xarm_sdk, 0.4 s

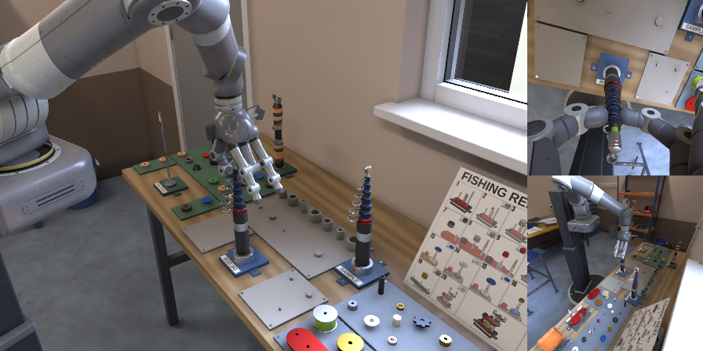R 463 -156 232, -1 -5 -100, -15 -99 6, 11, tips 0 -20 157, 30 108 170, 0 14 159, -30 102 173. Base. Camera -266 -850 763, 68 57 -46, 63 -78 -4
arm.set_servo_cartesian([462.6, -156.5, 231.8, 176.8, 0.0, -8.4])
arm.set_gripper_position(61)
arm.move_thumb(0.0, -19.8, 157.4)
arm.move_index(30.3, 108.1, 170.2)
arm.move_middle(0.0, 14.5, 159.4)
arm.move_ring(-30.3, 102.1, 172.8)
base.move(0.0, 0.0, 0.0)

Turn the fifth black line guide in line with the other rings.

arm.set_servo_cartesian([462.4, -156.5, 231.8, 176.9, -0.1, 3.2])
arm.set_gripper_position(0)
arm.move_thumb(0.0, -15.2, 155.6)
arm.move_index(30.3, 104.0, 172.4)
arm.move_middle(0.0, 7.2, 156.2)
arm.move_ring(-30.3, 95.1, 176.2)
